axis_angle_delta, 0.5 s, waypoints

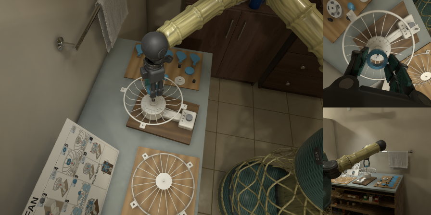R 807 -196 216, 1 -1 -100, -52 85 -1, 53. Base. Camera 721 311 939, 5 -50 -86, -99 -16 4

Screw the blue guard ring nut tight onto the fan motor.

position: -0.1 0.3 -5.7; rotation: 0.64 0.48 0.60 1.0; gripper: 4.4
base: 0.0 0.0 0.0
